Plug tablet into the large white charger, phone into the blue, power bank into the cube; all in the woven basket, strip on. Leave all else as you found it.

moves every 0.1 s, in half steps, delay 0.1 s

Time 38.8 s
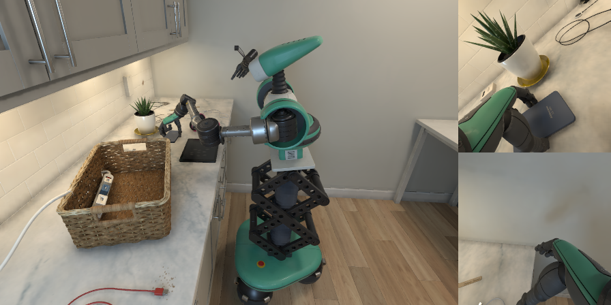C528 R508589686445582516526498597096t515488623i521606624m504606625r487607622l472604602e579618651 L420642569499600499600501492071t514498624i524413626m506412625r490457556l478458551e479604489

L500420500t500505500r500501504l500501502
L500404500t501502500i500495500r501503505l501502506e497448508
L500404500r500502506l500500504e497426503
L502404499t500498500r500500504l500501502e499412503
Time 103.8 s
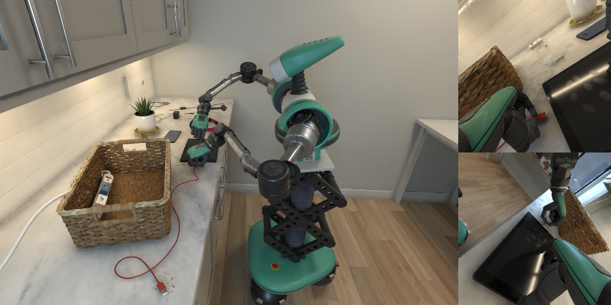C528 R464643547485599497497497400066t515490623i515598625m506544574r490540566l479539560e525571629 L461645489487599507599512504000t514462607i519450608m506454562r490456555l478458550e532608411

Ri500496501
Ri500495501 Lt504492496i502508495m500501502
Ri500495501 L497502499t504491495i502508494m500500501
Ri500494502
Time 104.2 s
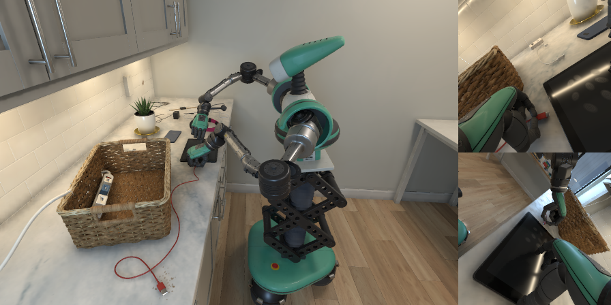C528 R464643547485599497497497400065t515490623i515598625m506544574r490540566l479539560e525571629 L461646489487599507599512504000t515463607i519450608m506456563r490457556l478459551e532608411

hold
Ri501493501
Ri501494501
R501522502i501495501
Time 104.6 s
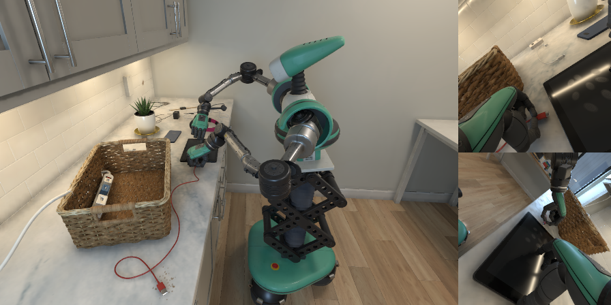C528 R464643547485599497497496400065t515490623i515597626m506544574r490540566l479539560e525571629 L462646489487599507599512504000t515463607i519450608m506455564r490457556l478459551e532608411

Ri501496501
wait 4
Ri501497501
hold
hold
Ri501498500
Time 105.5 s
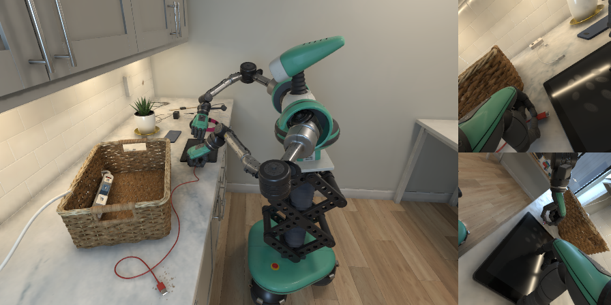C528 R464643547485599497497496400065t515490623i515597626m506544574r490540566l479539560e525571629 L461646489487599507599512504000t515463607i519450608m506455564r490457556l478459551e532608411

hold
Ri501499500
hold
hold
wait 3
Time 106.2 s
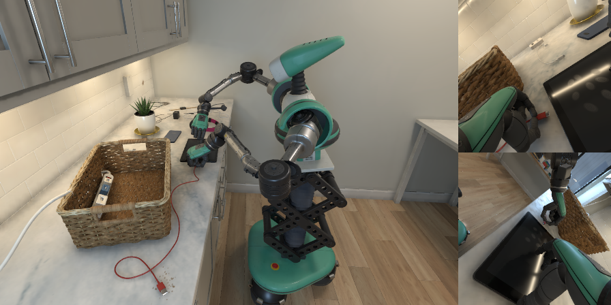C528 R464643547485599497497497400065t515490623i515597626m506544574r490540566l479539560e525571629 L461646489487599507599512504000t515463607i519450608m506455564r490457556l478459551e532608411

Ri501498501
Ri501497501
hold
Ri501498500
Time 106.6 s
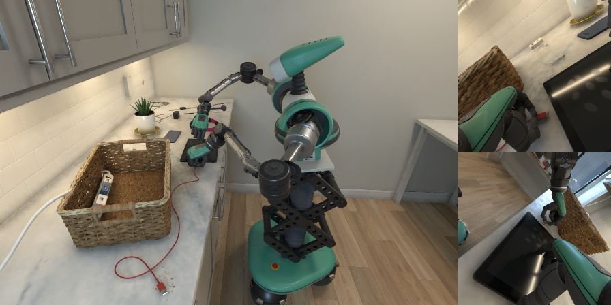C528 R464643547485599497497496400065t515490623i515597626m506544574r490540566l479539560e525571629 L461646489487599507599512504000t515463607i519450608m506455564r490457556l478459551e532608411

hold
Ri501499500
hold
Ri501498501
hold
Ri501497501
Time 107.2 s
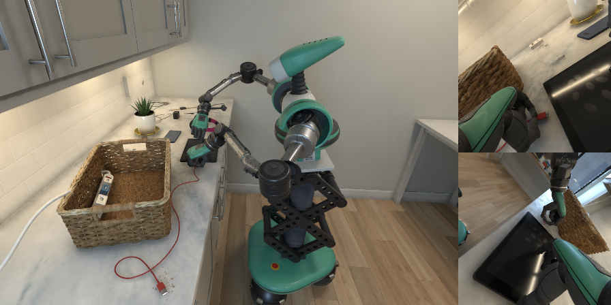C528 R464643547485599497497497400065t515490623i515598626m506544574r490540566l479539560e525571629 L461646489487599507599512504000t515463607i519450608m506455564r490457556l478459551e532608411

hold
hold
Ri500498500
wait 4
Ri501497501
hold
Ri501496501
hold
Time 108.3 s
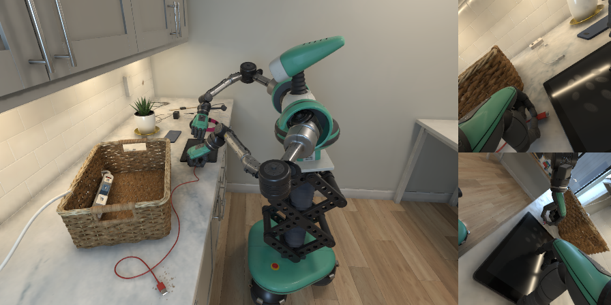C528 R464643547485599497497496400065t515490623i515597626m506544574r490540566l479539560e525571629 L461646489487599507599512504000t515463607i519450608m506455564r490457556l478459551e532608411

hold
hold
hold
hold
Ri501496501
hold
hold
hold
Ri501495501
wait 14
Ri501495501
hold
hold
hold
hold
hold
hold
hold
hold
hold
hold
Ri501494501
hold
hold
hold
hold
hold
hold
Ri501494501
hold
Ri501493502
hold
hold
Ri501494501
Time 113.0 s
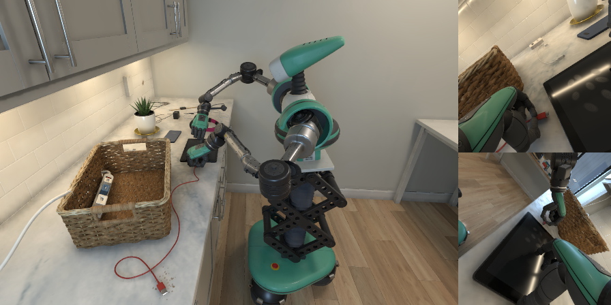C528 R464643547485599497497496400064t515490623i515596627m506544574r490540566l479539560e525571629 L462646489487599507599512504000t515463607i519450608m506455564r490457556l478459551e532608411

Ri501496501
Ri501497500
R501522502i501498500
Ri501499500
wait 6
Ri501499500
hold
hold
hold
